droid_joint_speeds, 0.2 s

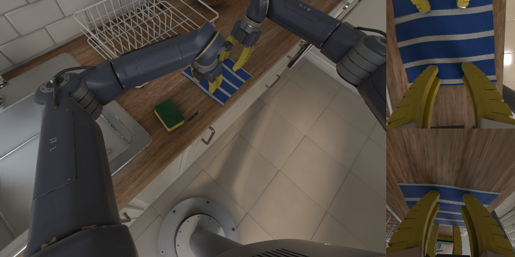R joints 77 15 -84 51 -116 104 -130, 712 -92 914, -21 23 -95, -75 -66 0, 47. L joints 66 23 -75 98 -147 97 -7, 617 17 914, 20 -23 -95, -75 -66 0, 48. Camera 176 185 1495, 40 -15 -91, -11 -99 11

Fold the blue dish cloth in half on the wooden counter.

[-0.01, -0.01, 0.00, -0.03, 0.00, -0.01, -0.02, 0.58, -0.01, 0.00, 0.00, -0.02, 0.00, -0.02, 0.00, 0.57]
